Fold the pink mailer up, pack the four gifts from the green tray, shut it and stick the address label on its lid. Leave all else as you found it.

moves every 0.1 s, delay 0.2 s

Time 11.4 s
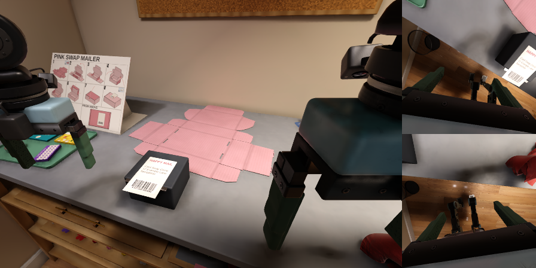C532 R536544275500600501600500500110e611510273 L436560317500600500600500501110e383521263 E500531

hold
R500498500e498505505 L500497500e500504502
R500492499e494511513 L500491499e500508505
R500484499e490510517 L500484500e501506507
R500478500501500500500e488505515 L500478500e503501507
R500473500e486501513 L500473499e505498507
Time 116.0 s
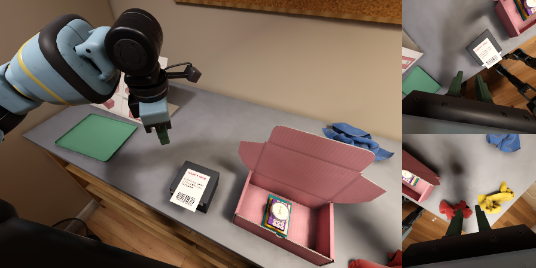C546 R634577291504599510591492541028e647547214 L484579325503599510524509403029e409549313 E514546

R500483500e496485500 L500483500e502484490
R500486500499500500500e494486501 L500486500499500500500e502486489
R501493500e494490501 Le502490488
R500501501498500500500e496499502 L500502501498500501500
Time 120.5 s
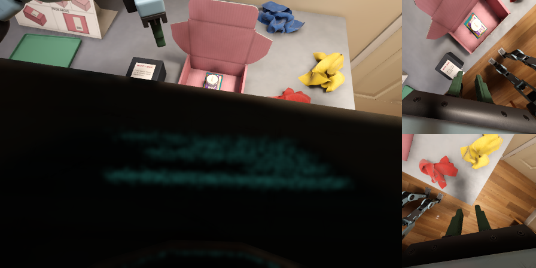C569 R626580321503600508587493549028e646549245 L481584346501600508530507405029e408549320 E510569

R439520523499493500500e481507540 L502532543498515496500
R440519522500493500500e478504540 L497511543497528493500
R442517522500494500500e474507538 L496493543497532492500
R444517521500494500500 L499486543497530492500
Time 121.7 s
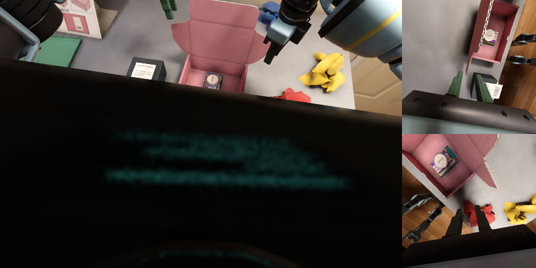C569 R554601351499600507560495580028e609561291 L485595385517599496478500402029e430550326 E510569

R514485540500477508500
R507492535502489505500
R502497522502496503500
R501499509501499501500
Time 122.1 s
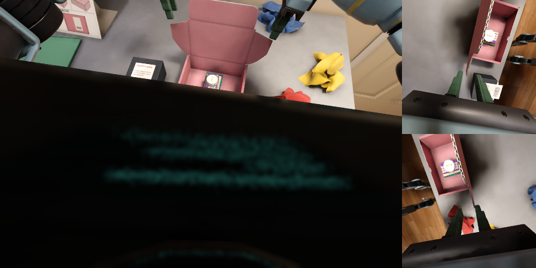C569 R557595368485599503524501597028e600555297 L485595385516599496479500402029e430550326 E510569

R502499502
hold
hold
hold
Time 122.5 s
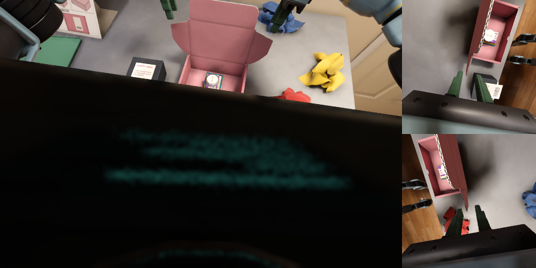C569 R558595372483599504522500598028e595553299 L485595385517599496479500402029e430550326 E510569

hold
L499499501
hold
hold
hold
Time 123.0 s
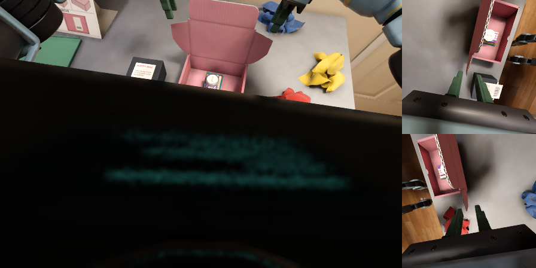C569 R558595372483599504522500598028e596553299 L484594385517599496479500402029e430550326 E510569

E499496
E497479
E494457
E492443
E493451
hold
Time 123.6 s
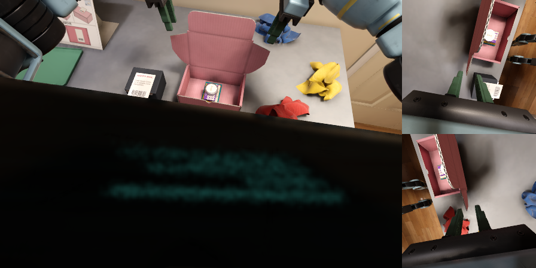C565 R557596372483599504521500598028e595554299 L483595384517599497480500402029e429551324 E509565

hold
hold
hold
hold
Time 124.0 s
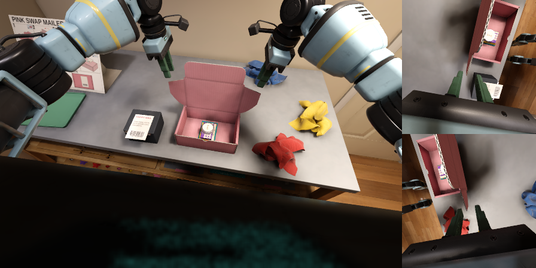C556 R553598370483599503518500598028e593556299 L479598381517599497482500402029e427553319 E508555

hold
R499502499 L500502500
R496512498500501500500 L503513500
R494524496500501500492e502511498 L506525499500501499491
R494529497500501500500e501513498 L506530499
R495525498500501500478e499511499 L505526499500500500479
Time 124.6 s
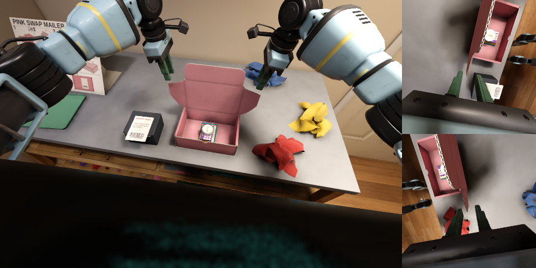C555 R552600370483599503519500598028e594558298 L479600381517599497482500402029e427554319 E508555

R496514499 L503515499
hold
hold
hold
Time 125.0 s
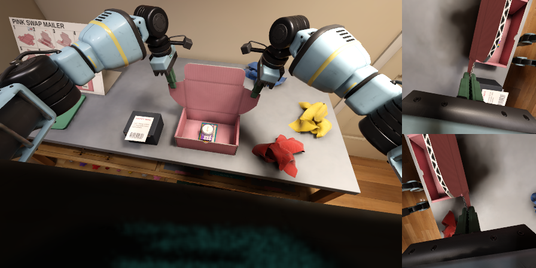C555 R550610369483599503520500598002e594562298 L482610380517598497482500402002e428559319 E508555

hold
R499503500500502500500 L500503500499498500500
R498503497500513500500 L500503496500487500500
R496503493500526500500 L500503492500474500500
R494503489500536500500 L501503488500464500500e478505494
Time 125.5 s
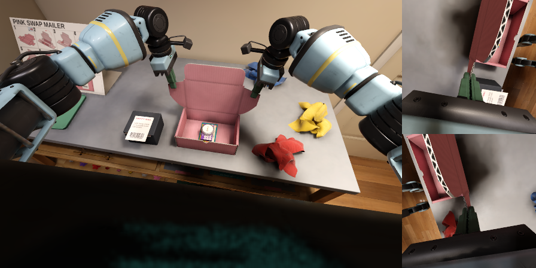C555 R550610369484599504523500597002e594562298 L481610380517598497485500401002e428559319 E508555

R491503488500543500500 L503503486500457500500e480506494
R488503489500547500500 L507503485500453500500e490519493
R486503491499549500500e494514499 L510503486499451500500e502530493
R484503494499550500500e486513502 L512503488499450500500e510525496
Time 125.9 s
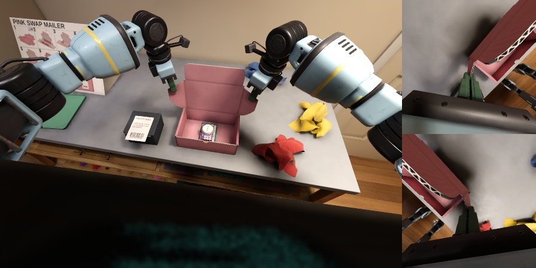C555 R548610364488598513571499571002e599565295 L482610375516598508539501408002e420561316 E508555

R483503496500550500500e481509505 L514503490499450500500
R484504496503546500500 L514505490502454499500e513515498
R485506494507541500500 L512506489506459498500e509519495
R488511488515528499500 L507511485514472495500
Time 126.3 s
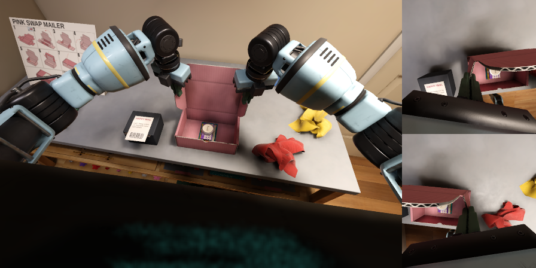C555 R541609361499598519600500505002e595570295 L487610370508598518591500458002e422571314 E508555

R491516482523515497500 L501516480522485494500
R493520478528506496500e516533478 L497521477528494494500
R495524477530502494500e514534476 L496524477530498494500
R496525479530500494500e511529477 L496526479531499494500
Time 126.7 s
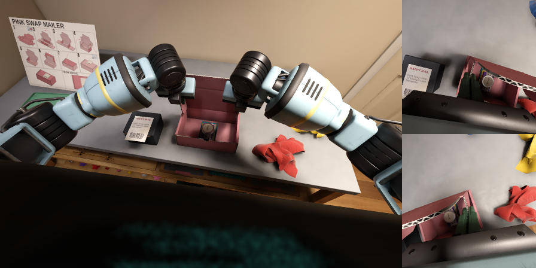C555 R537613355511589544595503470002e595577292 L489614363506589545600497492002e418580309 E508555

R497525484529500494500e506525480 L497526483529500494500
R497524487528500495500e501524482 L497525486528500495500
R498525490528500495500e496524483 L498525489528500495500
R499524492527501494500e492522484 L499525491527500495500
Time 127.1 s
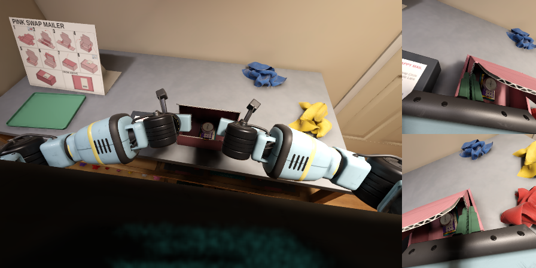C555 R535624347517560578596508473002e600589282 L487624355513560579599492490002e406592295 E508555

R499518495520501496500 L500518494520501496500
R499511498511500497518 L500511496511501498518
L500505498504501500500
R500500498500500498512 L499501497500501501519
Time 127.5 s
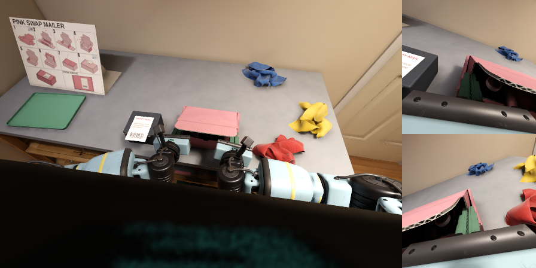C555 R534632344519530593596511476003e598599276 L487632352516529594599490487002e404602284 E508555

R499492483497499498500 L493492484498501503500
R500483466494498496500e512496497 L486482469495502507500
R518476467486493487500e530480500 L470475476491508519500
R537474478478487477500e547462502 L455475496487515530493
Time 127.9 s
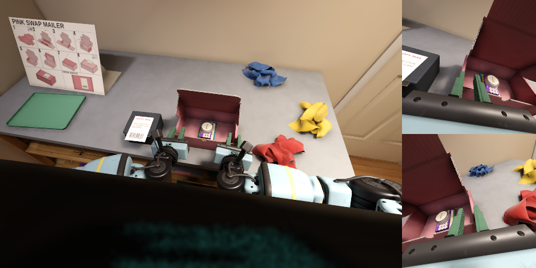C555 R534631339519531593597508478022e598599274 L485631347517530594599493485022e402602282 E508555

R537471487477483473500e544454505 L462483509484520530500
R524468489479482474503e529455509 L480494512482524522500
R511466489482483475506e515459514 L492501511482525515492
R499465490485483477500e502464518 L501504509482523509500
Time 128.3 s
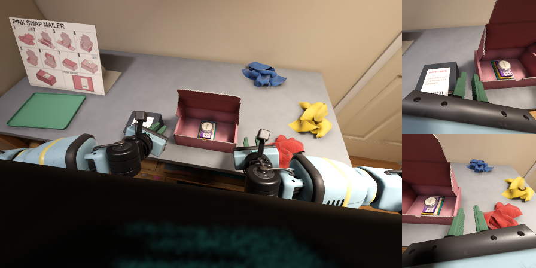C555 R546619330514550585596473500022e614586275 L471622345522555581589524460015e385584284 E508555

R492466491487484479500e493467521 L507508508481522506500
R487467493489483481500 L509508508482523505495
R480472501491481484500 L511508507486525503500
R475478508493478487500 L512509505488527501500
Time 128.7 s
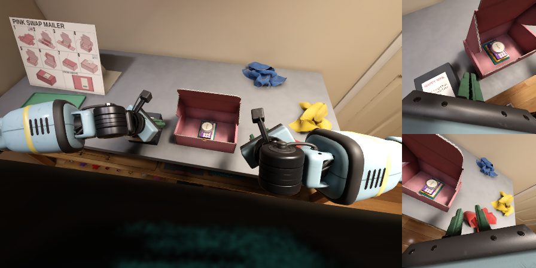C555 R544603325513564576576444534028e615567284 L472625349538578549562518423000e382567291 E508555

R471482512494477488503 L511509505490528501500
R469485516495477490500 L511508505493528500500
R467489519495476493500e490479510 L512509504495528498500
R466490519495475494500e491481508 L512509504495529497500
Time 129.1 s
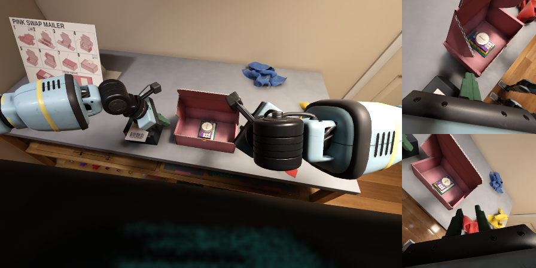C555 R534595329502569573552437558031e611559289 L477628352549584523531508405000e386564296 E508555

R468491518496477495500e490484507 L511507503496527497500e524518512
R472492516497480496500 L510506502497524497500
R482495511498486497500 L506506500498517498500
R492497504
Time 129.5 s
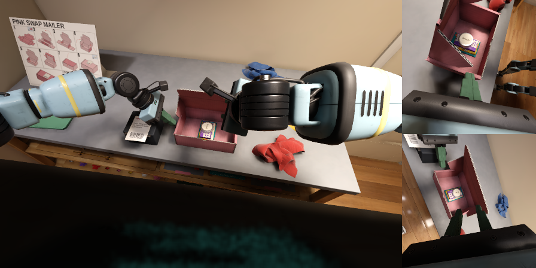C555 R520591337485574566523438575031e607551293 L481632354557582496492501400000e395568302 E508555

hold
hold
hold
hold
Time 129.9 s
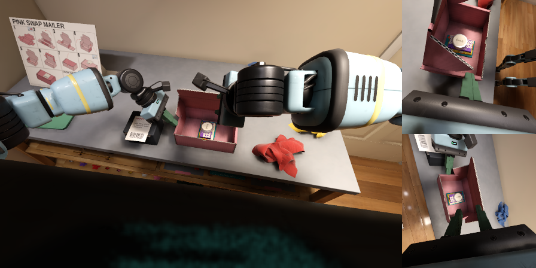C555 R517590339481575563515438577031e605549295 L482633354557582489481500402000e400571305 E508555

R500499512496500501500 L498507505
R500499523491500501497 L497513509500500501500
R500503530490500501500 L498514507
R500509529492499502494 L499511503
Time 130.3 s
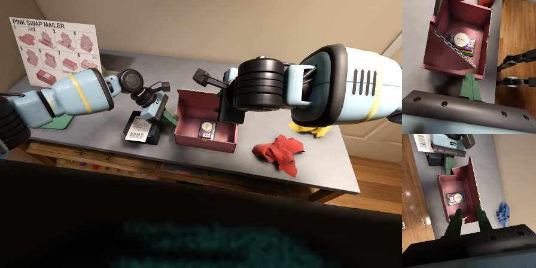C555 R517589343480579559516443581028e604548295 L482635356556582489481500402000e401572305 E508555

R501516522495499501500 L500508500
R502518515498500500478 L499508499
R501514507501500500500 L499509499
R500507500503500500500
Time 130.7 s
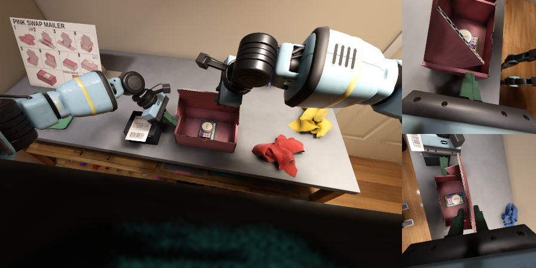C555 R517594353479583552515451586015e602550296 L482637357557582490481501402000e402573306 E508555

R499510491508500498500
R498516484514500497500e504508498
R497525478520500495500e501513499
R496532475524500494500e495524499
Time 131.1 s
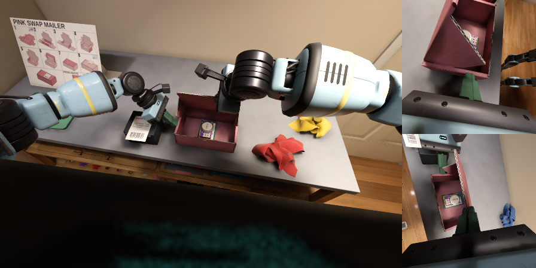C555 R516598351480578559515443581002e602553296 L482637357558581490481501402000e402573305 E508555

R496536474525500494500e489535498
R497538478526500494500e484541497
R497541481527500494500e479545495
R497539485523501494500e478541494
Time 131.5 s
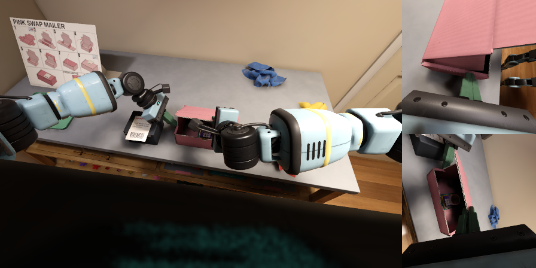C555 R514610339484553583511417555002e600563295 L482637357558581490481501402000e402573305 E508555

R498534490517501496500e481532493 L499509499499500502500
R499520496509500497500
R500505500501500499500
R501491505504501498500
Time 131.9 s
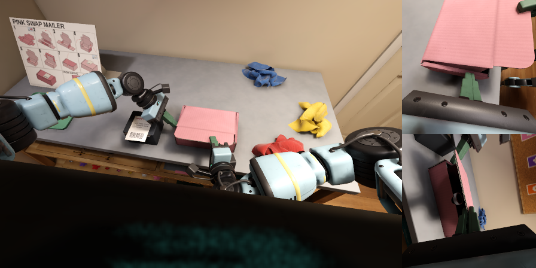C555 R513625332486526596506404527002e592579292 L482637357558581490481501402000e402573305 E508555

R501482509516501496500
R502479514524500495500e493505500
R503480518526500495500e497512494
R504480522527501495500e499517491
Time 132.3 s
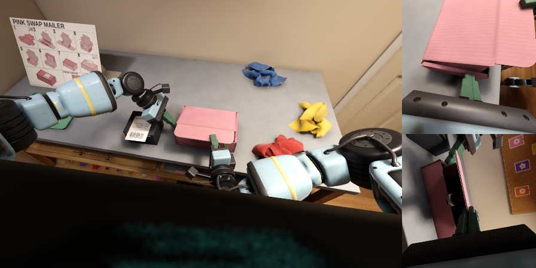C555 R513620334487512598502401513002e590580292 L482637357558581490481501402000e402573305 E508555

R505482525528501495500e497516492
R506485528528501495500e491510497
R506487530527501495500e488510497
R504494523e493509496
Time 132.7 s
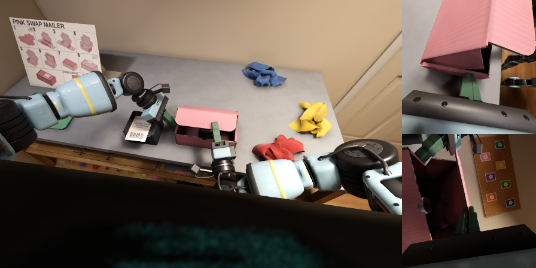C555 R515612344485470594495405469002e589587289 L482637357558581490482501402000e402573305 E508555

R502503511499502499514
R501514504482502502500
R500525501467502505532
R500525498463501507500e518493498
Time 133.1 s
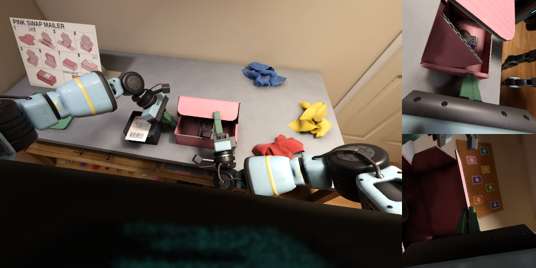C555 R516611350485462591493408461010e587589289 L482637357558581490482501402000e402573305 E508555

R499523497464500507510e516489501
R500518500472500505500
R500514502481500503500
R500508498486500502500
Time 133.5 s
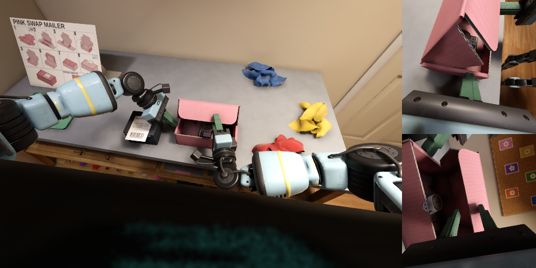C555 R516620349487508599502400508043e594586288 L482637357558581490482501402000e402573305 E508555

R498503492486500503500
R497494486484500503500
R496484481482500503500e508483506
R493469476478503503500e501477512
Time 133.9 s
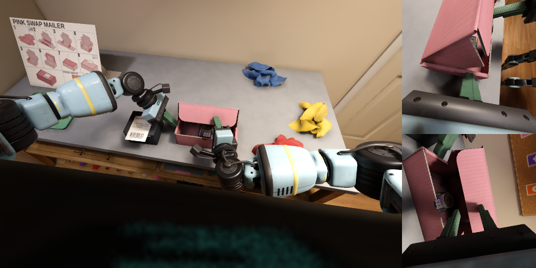C555 R516621346487531594506405532042e598583288 L482637357558581490482501402000e402573305 E508555

R489456470474506502504e490474517
R487454479470506500500e481478517
R488460497468506499500e476478517
R488467511468505499504
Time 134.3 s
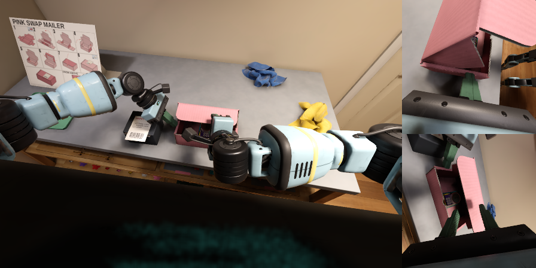C555 R513607336490557581512419558046e597576292 L482637357558581490481501402000e402573305 E508555

R487478518471504499500
R487490523474503499500
R486496526475503499500
R488500525478503499500
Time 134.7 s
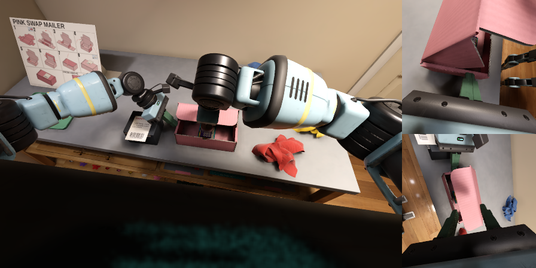C555 R508595341497587549516452587050e585567299 L482637357558581490481501402000e402573305 E508555

R491505523482502499500
R495509521486501499500
R496510521488501499500
R496509521488501498500
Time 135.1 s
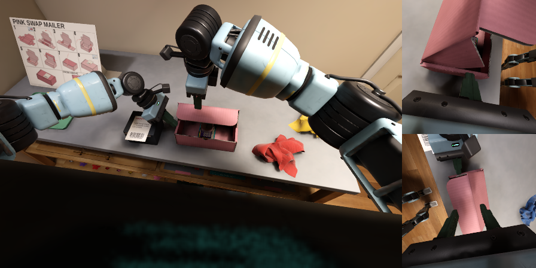C555 R503597352499599517518483597050e567560302 L482637357558581490481501402000e402573305 E508555

R497507515491501499500
R499503507
hold
hold
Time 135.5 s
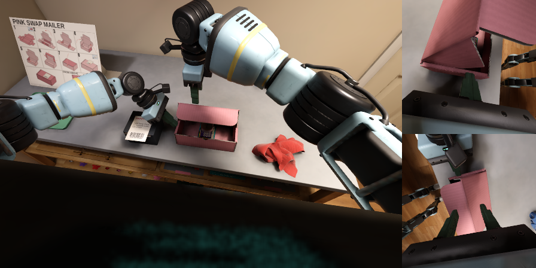C555 R501599357501600504518496598050e557556302 L482637357558581490481501402000e403573305 E508555

hold
hold
R500502502
hold
hold
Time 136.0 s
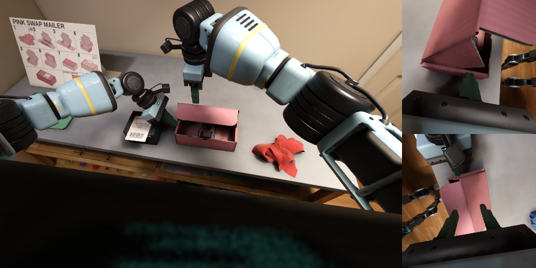C555 R501599358501600505518495598050e557556302 L482637357558581490481501402000e402573305 E508555

R499501501
hold
hold
R501520491500499499500
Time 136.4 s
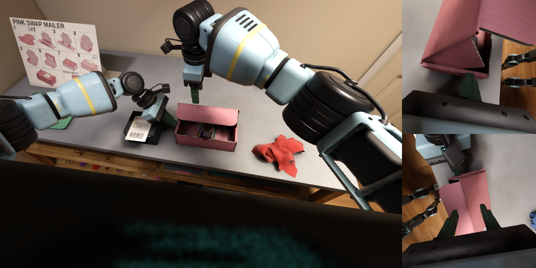C555 R501600358501600505518495598050e556556302 L482637357558581490481501402000e402573305 E508555

R502536482500498499500
R502535483
R500523490501499500500
R500519495507500499500
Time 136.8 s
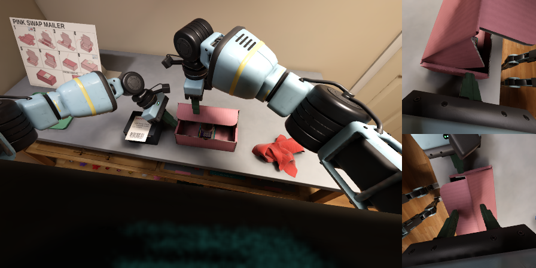C555 R502609353502600505517495598050e559562302 L482637357558581490481501402000e402573305 E508555

R500518498512500498500
R501518500515500497500
R501517504515500497500e511508498
R501516506510500498500
